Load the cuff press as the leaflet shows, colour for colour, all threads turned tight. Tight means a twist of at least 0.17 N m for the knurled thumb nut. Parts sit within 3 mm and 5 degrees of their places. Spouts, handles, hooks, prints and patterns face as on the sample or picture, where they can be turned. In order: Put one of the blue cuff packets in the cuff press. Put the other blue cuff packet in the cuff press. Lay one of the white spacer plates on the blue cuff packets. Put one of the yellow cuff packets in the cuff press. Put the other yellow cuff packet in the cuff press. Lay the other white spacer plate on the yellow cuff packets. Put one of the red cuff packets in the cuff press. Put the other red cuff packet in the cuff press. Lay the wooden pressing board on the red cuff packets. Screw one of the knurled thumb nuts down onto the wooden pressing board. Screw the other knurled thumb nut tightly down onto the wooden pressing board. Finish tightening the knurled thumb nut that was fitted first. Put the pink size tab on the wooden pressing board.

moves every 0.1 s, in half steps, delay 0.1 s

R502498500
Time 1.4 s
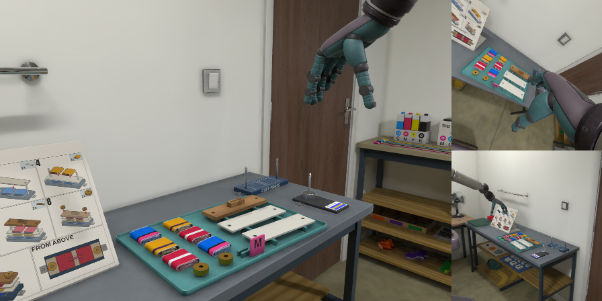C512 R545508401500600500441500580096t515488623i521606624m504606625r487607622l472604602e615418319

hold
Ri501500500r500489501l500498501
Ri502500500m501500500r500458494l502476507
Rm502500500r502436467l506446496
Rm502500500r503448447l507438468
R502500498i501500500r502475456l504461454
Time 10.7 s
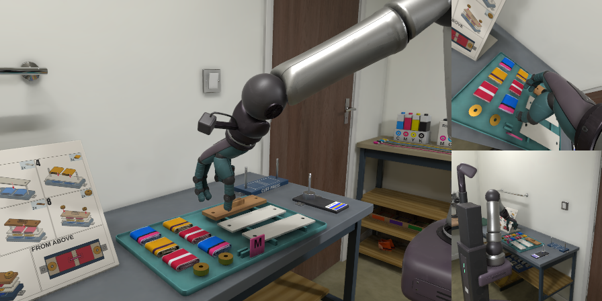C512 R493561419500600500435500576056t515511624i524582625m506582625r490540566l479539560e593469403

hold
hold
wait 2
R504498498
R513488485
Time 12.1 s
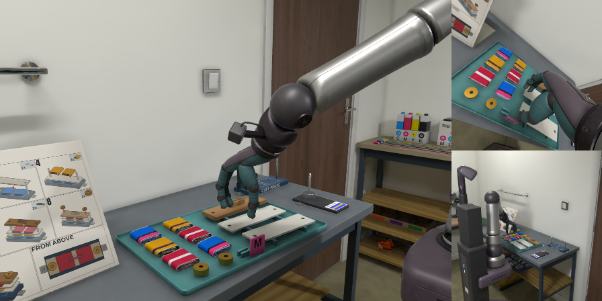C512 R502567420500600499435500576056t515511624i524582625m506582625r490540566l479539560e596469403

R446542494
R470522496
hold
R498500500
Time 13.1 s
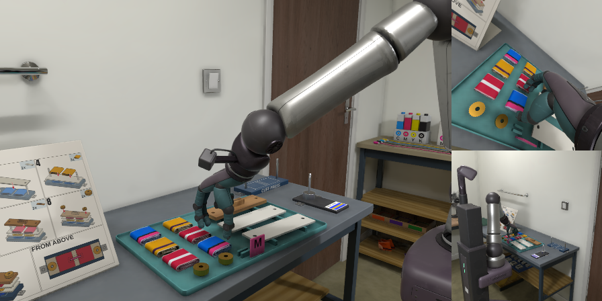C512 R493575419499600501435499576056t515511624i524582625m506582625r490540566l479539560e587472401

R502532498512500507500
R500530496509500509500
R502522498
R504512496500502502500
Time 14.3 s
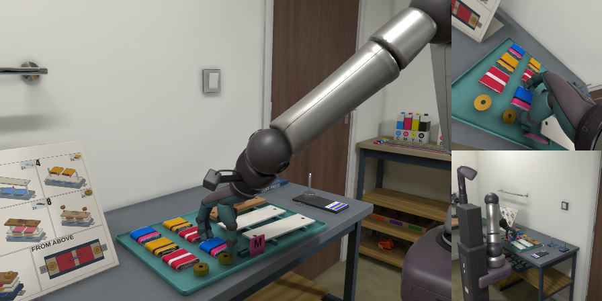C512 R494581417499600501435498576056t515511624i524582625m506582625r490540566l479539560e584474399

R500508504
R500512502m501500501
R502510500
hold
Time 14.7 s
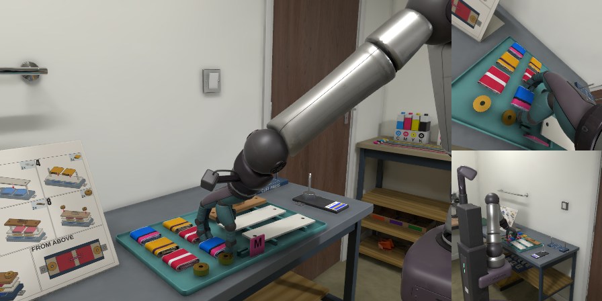C512 R494582417499600501435499576057t515511624i524583625m507583625r490540566l479539560e583474399

Rm500500501
R504506498498500498500
hold
hold
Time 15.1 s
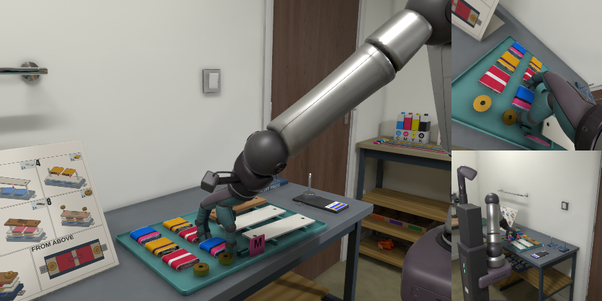C512 R494583417500600500435500576057t515511624i524583625m507583626r490540566l479539560e582475399

Rm500499500
R502502500
hold
R502504500m500499499
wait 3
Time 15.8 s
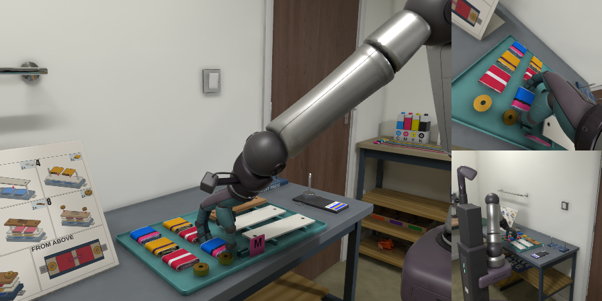C512 R494583417500600500435500576057t515511624i523583625m507582625r490540566l479539560e582475399

Rt500507500i500497500m500497500
Rt502526496i499488499m499488498r500500497l500500498
Rt504542488i499479496m499480495l501500497
Rt504544485i498477496m499478494r500500497
Rt502524490m500486496r500500497l501501497
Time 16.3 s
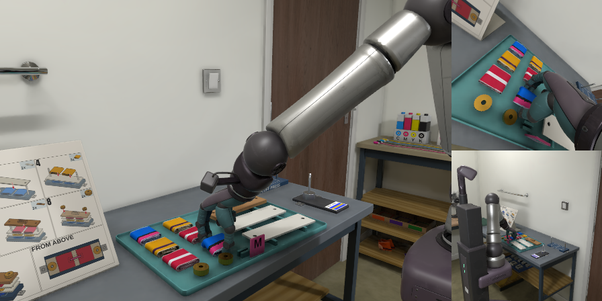C512 R494583417500600500435500576004t518546616i522565623m506565621r490540564l479539557e582475399

Rt500505500i500490499m500492500r500500497
R504488504t498496504i500494500m500495501r500500497l501500498
R505470510t498492505i501498501m500498502r500500497l500500498
R510448529t498486505i500503501m500504502l500500498
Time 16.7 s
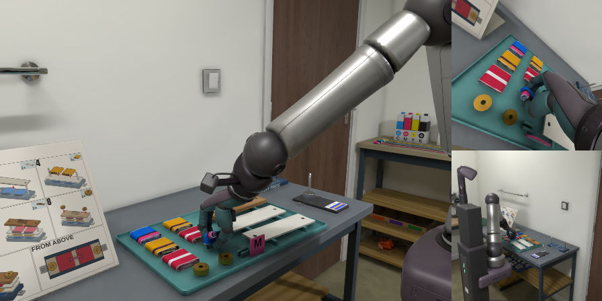C512 R494582418500600500435500576002t517543620i523560624m506560622r490540560l479540555e583474400

R516432553t498474505i501516502m501516503r500501497l500500498
R523428580i501516501m501516502r500502500l500501500
R527432600r500501502l500500502
R530442610t500493500i500504500m500504500r500499507l500499505
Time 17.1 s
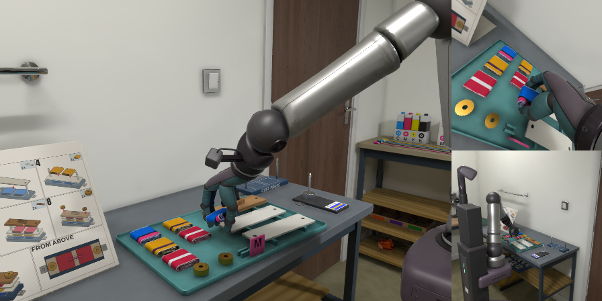C512 R497571428500600500436500576040t515520625i524575625m507575625r490541559l479540553e592470405

R532450615502500498500i500501500m500501500r500499505l500499504
R524466582r499500504l500500503
Rr500500502l500500502
Rr500500502
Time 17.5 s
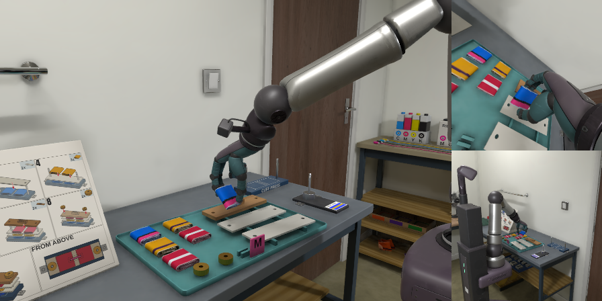C512 R502563445501600500435500576047t515516624i524578625m507577625r490540565l478539558e597469409

hold
R502498500
hold
hold
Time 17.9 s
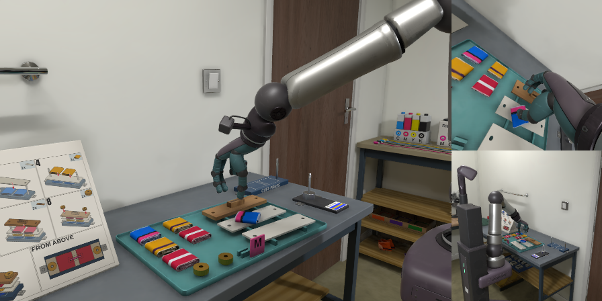C512 R501563445501600501435500576047t515516624i524578625m507577625r490540566l478539559e597469409

R510504501500486500500t500494500i500506500m500506500
R518510503500472502500
R526516504498462502500
R528516504498458502500
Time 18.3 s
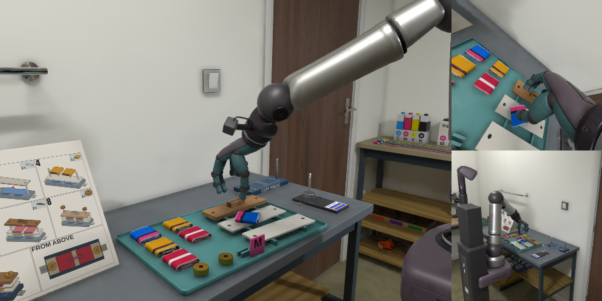C512 R503565446501600501428500569057t515511624i524583625m507582625r490540566l478539559e600468410

R526516504500458500500
R526516504500458500500
R526516504500458500500
R526516506500458502500
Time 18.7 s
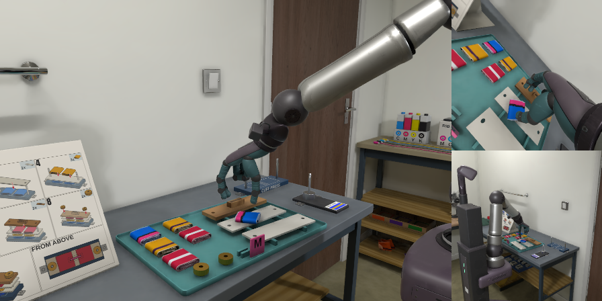C512 R507568446501600500413501548058t515510624i524583625m507583625r490540566l478539559e604467414

R526516506500458502500
R524514506500462502500
R518510503500472500500
hold
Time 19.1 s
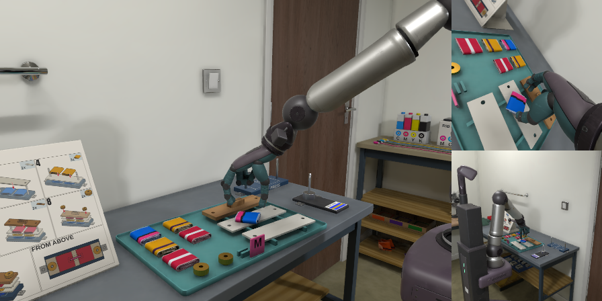C512 R511571447500600500403500526058t515510624i524583625m507583625r490540566l478539559e607467420

hold
hold
hold
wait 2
R500508500
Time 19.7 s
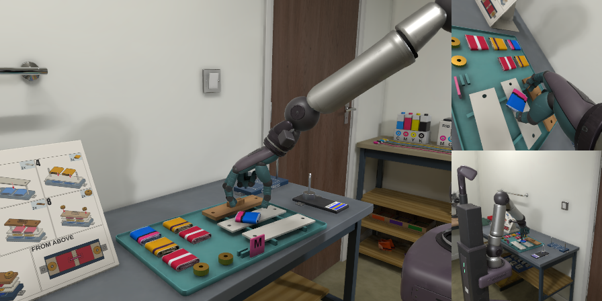C512 R512571447500600500402500522058t515510624i524583625m507583625r490540566l478539559e607468420

R498518498
R498530498
R500536500500502502500
R502532500
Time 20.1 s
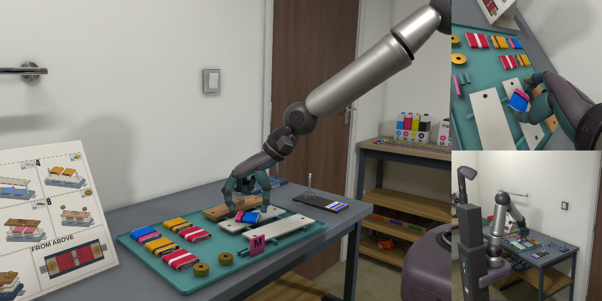C512 R511576447500600500403500522058t515510624i524583625m507583625r490540566l478539559e604468423

R502520500
R502508500
hold
R502500500
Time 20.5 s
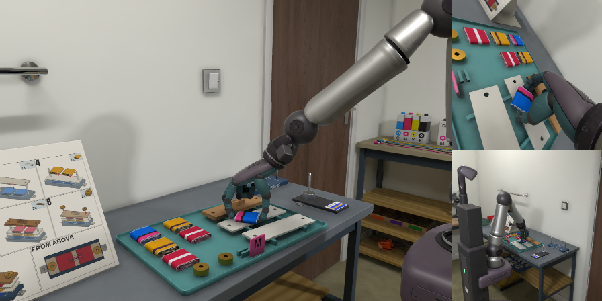C512 R511579447500600500403499523058t515510624i524583625m507583625r490540566l478539559e603469424

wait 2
Rt501506500i500498500m500498500
Rt501519498i499491500m500491499r500500498l501500499
Rt501509499i500496500m500496499r500500499l501500500
Rt501518497i499491499m499491498r500500497l501501498
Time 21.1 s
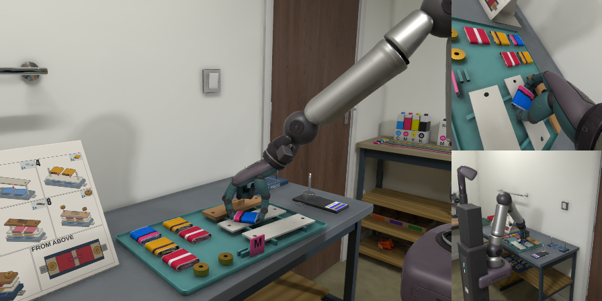C512 R511579447499600500403499523049t515516624i524580625m507580625r490540565l479539559e603469424

R500500498500496500500t501513498i499493499m499494498r500500497l501500497
R496500496500486498500t500510499m500494499
R492502493498474498500t500507500i500496500m500497500r500500497l500500498
R487504489498466500500t500505500i501497500m500498501r500500497l500500498
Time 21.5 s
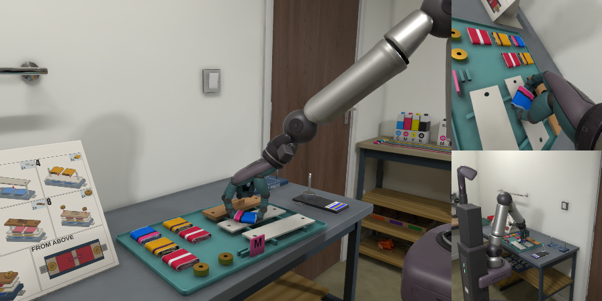C512 R510578447500600500401500516048t515516624i523579625m506579625r490540562l479539556e603469427

R485504487500460500500t500504500i501498500m500499500
R485500485500458500500t500503500i500499500m500499500r500501499l500501499
R483498487500458500500l500501500
R485498487498458502500t501502500i500499500m500499500r499501501l500500501
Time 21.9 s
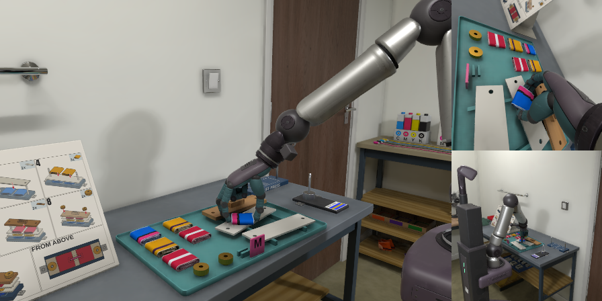C512 R507579444501600500401501488051t515515625i524580625m506580625r491541560l479540554e603473437

R485500489498458502500r499500502l500500502
R485498489500458502500r500500502l500499502
R485498487500458500500t500502500r500500502l500500502
R485498487500458500500t500503500
